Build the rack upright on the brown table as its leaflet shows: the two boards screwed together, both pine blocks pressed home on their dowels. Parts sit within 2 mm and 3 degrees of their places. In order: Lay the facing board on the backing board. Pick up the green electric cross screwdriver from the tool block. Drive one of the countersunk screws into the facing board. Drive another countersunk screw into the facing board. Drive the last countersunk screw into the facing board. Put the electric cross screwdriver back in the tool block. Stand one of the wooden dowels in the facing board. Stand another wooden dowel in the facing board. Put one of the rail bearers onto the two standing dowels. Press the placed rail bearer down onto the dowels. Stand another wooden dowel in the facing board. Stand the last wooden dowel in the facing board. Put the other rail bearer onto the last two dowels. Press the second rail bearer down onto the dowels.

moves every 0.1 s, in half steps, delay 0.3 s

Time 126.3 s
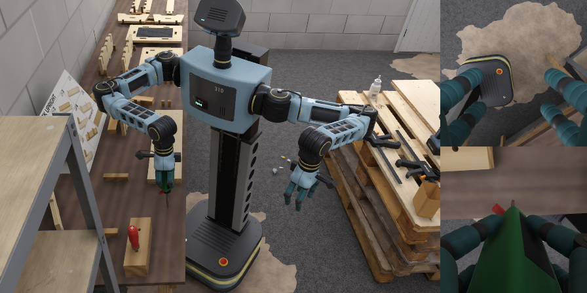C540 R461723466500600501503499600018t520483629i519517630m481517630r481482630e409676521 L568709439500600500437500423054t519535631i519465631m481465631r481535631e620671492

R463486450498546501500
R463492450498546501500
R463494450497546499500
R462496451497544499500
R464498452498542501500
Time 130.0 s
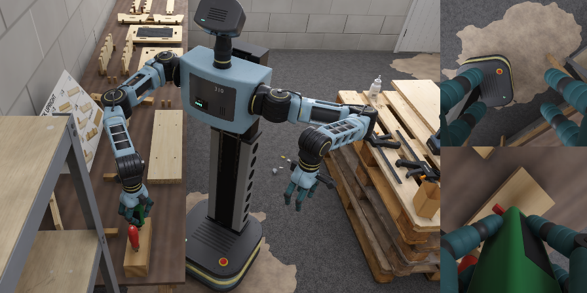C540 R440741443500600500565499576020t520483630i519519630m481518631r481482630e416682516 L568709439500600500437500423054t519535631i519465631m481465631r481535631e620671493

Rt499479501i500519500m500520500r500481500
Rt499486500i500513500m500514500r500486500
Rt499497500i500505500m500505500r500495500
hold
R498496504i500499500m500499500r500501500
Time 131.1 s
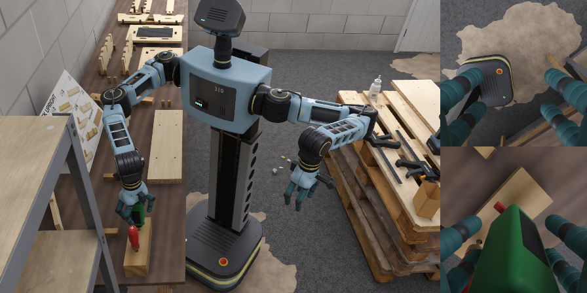C540 R440735443500600500565499576056t518464631i519536631m481537631r481463631e415680516 L568709439500600500437500423054t519535631i519465631m481465631r481535631e620671493

R499406503
R499410503
R499424503
R501444504
R501468504
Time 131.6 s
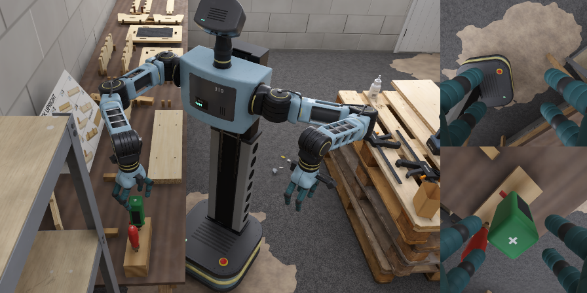C540 R440716443501600500565500576056t518464631i519536631m481537631r481463631e416670515 L568709439500600500437500423054t519535631i519465631m481465631r481535631e620671493

R499484503
hold
hold
hold
B497498500
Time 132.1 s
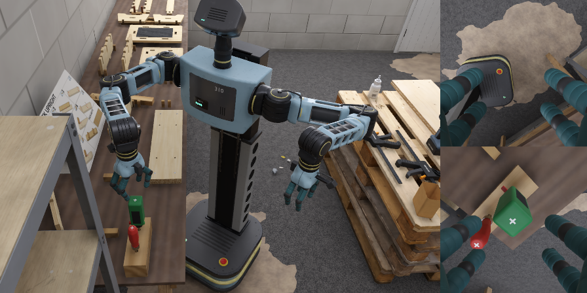C540 R440708443500600501565499576056t518464631i519536631m481537631r481463631e417667515 L568709439500600500437500423054t519535631i519465631m481465631r481535631e620671493

B490494498
B479487496
B468480495
B459474494
R499496513499500498500 B452469492
B447466491
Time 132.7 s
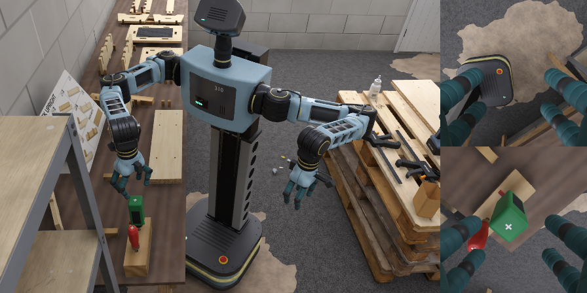C540 R440709449500600501566499575056t518464631i519536631m481537631r481463631e416667526 L567709444500600501436500423054t519535631i519465631m481465631r481535631e619671501

B444465490
B445466491
B448468491
B453471492
B460475493
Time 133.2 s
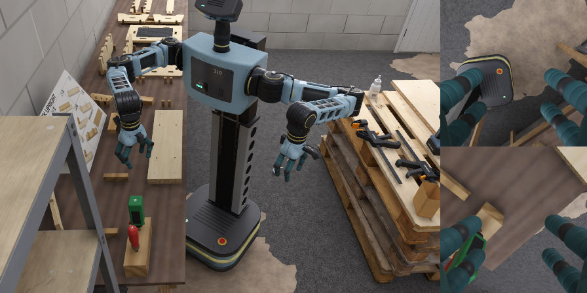C540 R436708485501600501568499573056t518464631i519536631m481537631r481463631e415667561 L563708475500600500434500425054t519535631i519465631m481465631r481535631e617671530

B470481495
B481488497
L499502496 B492495499
hold
hold
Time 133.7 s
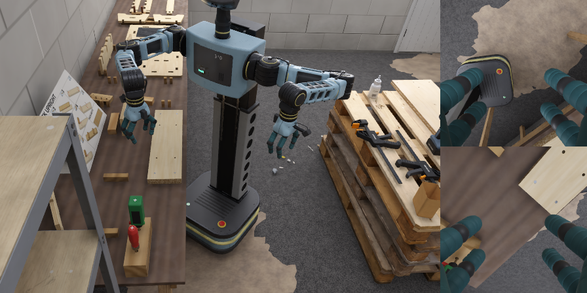C540 R434708512501600500570499571056t518464631i519536631m481537631r481463631e415667585 L561708500500600500432500427054t519535631i519465631m481465631r481535631e616671549

hold
hold
hold
hold
hold
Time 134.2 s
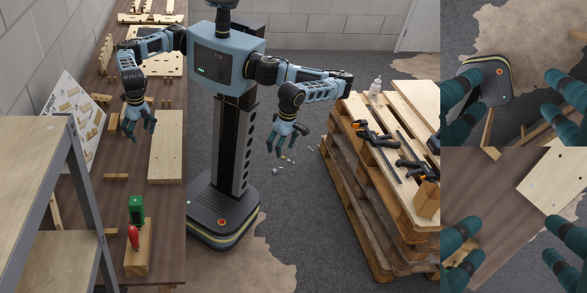C540 R434709511501600501570499571056t518464631i519536631m481537631r481463631e415667585 L561709499500600500432500427054t519535631i519465631m481465631r481535631e616671550

hold
R490500514500504500500t500512500i500488500m500488500r500512500
R480498531500508500500
R464498557500516500500t500512500i500488500m500488500r500512500
R448498577500524500500t500503499i500496499m500496499r500504499
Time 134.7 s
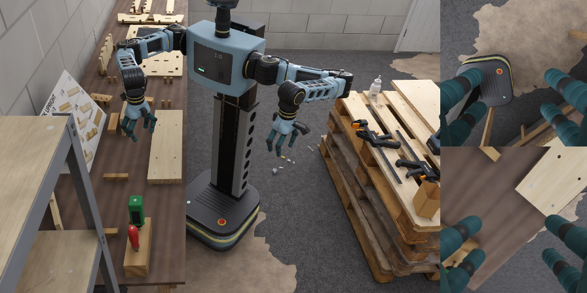C540 R434708512501600501570499571052t518466631i519534631m481535631r481465631e415667586 L561709499500600500432500427054t519535631i519465631m481465631r481535631e616671550

R435498593500530500500t500512497i500482495m500482495r500518495
R426498604500532500500t500503500i500496500m500495500r500504500
R424498611502534499500t500500501i500500501m500500501r500501501
R422498612502536499500t500508498i500489497m500488497r500511497
R420498613502536499500t500499501i500502501m500502501r500498501
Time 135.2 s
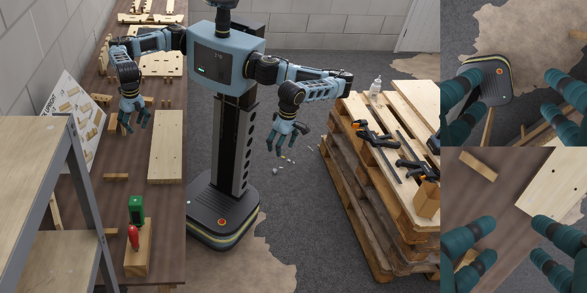C540 R425708526500600499580500560020t518481629i519518629m481518629r481482629e400669600 L561709500500600500432500427054t519535631i519465631m481465631r481535631e616671550

R420498613503536501500
R421498615504536499500
R421500615504536499500
R420500613502536499500
R422500612502536499500
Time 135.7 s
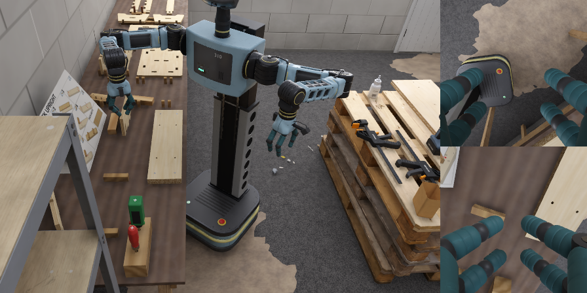C540 R408708549500600499593500537021t518481631i519517630m481517630r481482630e388671625 L561709500500600500432500427054t519535631i519465631m481465631r481535631e617671550

R422498612502536499500
R422498612503536501500
R420498613503536501500
R420498613503536501500
R420498613502536499500
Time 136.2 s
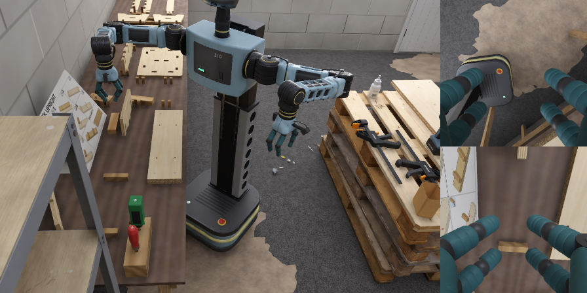C540 R391708573501600499599499511024t518480631i519520631m481520631r481480631e387672650 L561708500500600500432500427054t519535631i519465631m481465631r481535631e616671550

R422498612501536502500
R422498612501536502500
R422498612501536502500
R422498612503536501500
R424500611503536501500
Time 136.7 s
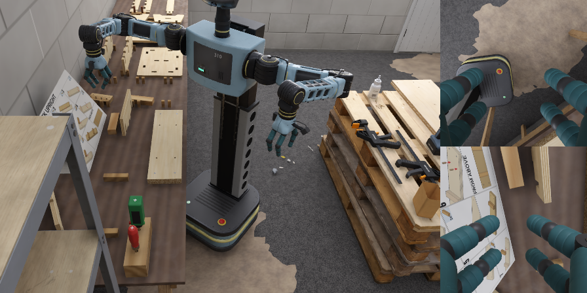C540 R372708600500600499598500481024t518480631i519520631m481520631r481480631e393671671 L561708500500600500432500427054t519535631i519465631m481465631r481535631e616671550

R424500611501536502500
R422498612501536502500e526500538
R423498614501538502500e520504530
R423498614501536502500
R424500611501536502500
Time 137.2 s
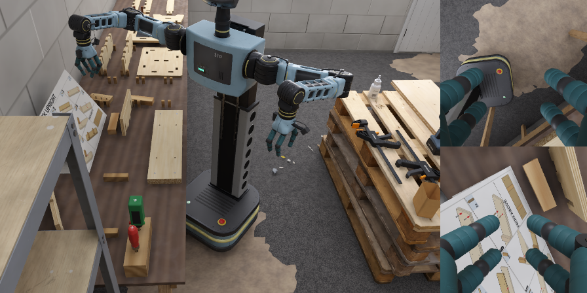C540 R357708621501600500591499458024t518480631i519520631m481520631r481480631e401670683 L561708500500600500432500427054t519535631i519465631m481465631r481535631e616671550

R424504611501538502500
R426518604501540502500
R432538598502540503500
R444570580502530503500
R457596561
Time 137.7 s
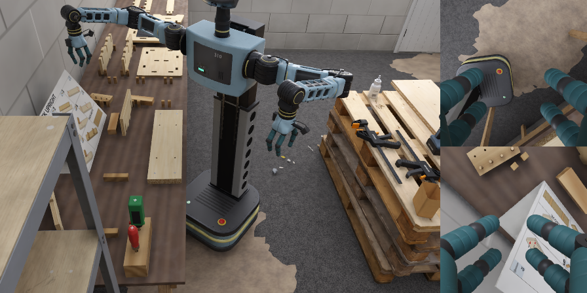C540 R340708645501600499576499435024t518480631i519520631m481520631r481480631e403670685 L561708500500600500432500427054t519535631i519465631m481465631r481535631e616671550

R475616537
R488626518
R497632507
R501634502
R501628502
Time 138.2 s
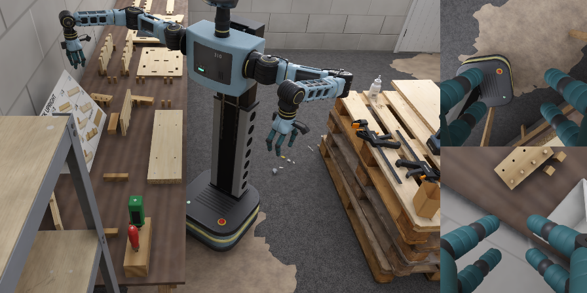C540 R330726659501600500564500423024t518480631i519520631m481520631r481480631e402671684 L561708500500600500432500427054t519535631i519465631m481465631r481535631e616671550

R500620500
R501596502
R502570499
R502538499
hold
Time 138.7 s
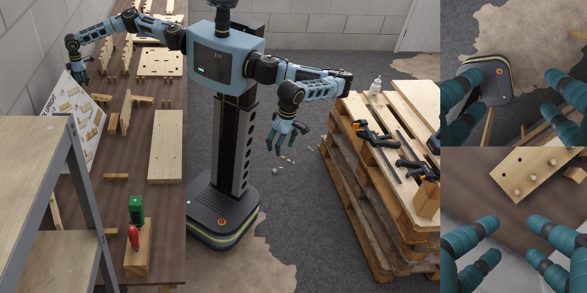C540 R330756660500600500564500423024t518480631i519520631m481520631r481480631e398674680 L561708500500600500432500427054t519535631i519465631m481465631r481535631e616671550

R503504501
hold
hold
hold
hold
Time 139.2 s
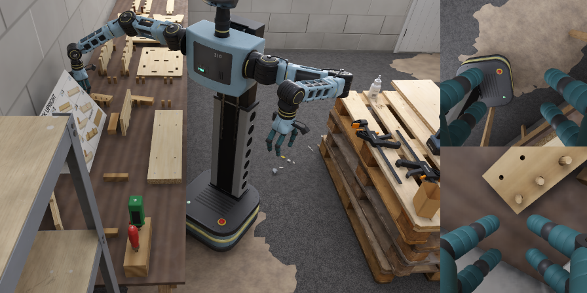C540 R330761660500600500564500423024t518480631i519520631m481520631r481480631e397675678 L561708500500600500432500427054t519535631i519465631m481465631r481535631e616671550

R502498499
R503498498
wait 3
R512510504
R520520508
R521528510
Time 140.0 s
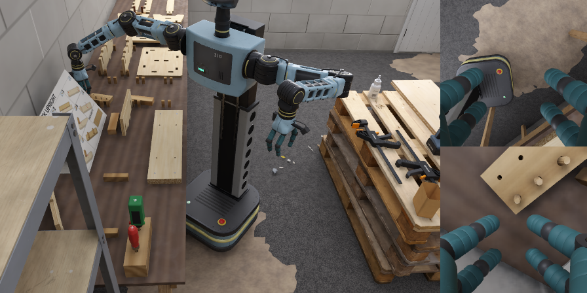C540 R330761660500600500564501424024t518480631i519520631m481520631r481480631e398675678 L561708500500600500432500427054t519535631i519465631m481465631r481535631e616671550

R516528509
R508530504
R504528502
R500518500
hold
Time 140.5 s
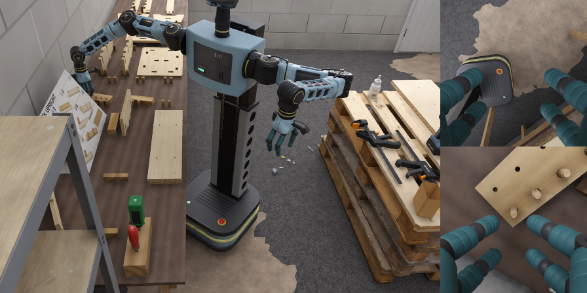C540 R333767661500600500564500424024t518480631i519520631m481520631r481480631e398675679 L561708500500600500432500427054t519535631i519465631m481465631r481535631e616671550

hold
hold
Rt500506500i500496500m500495500r500504500
R501500502
Rt500506500i500496500m500495500r500504500
Rt500506500i500496500m500495500r500504500
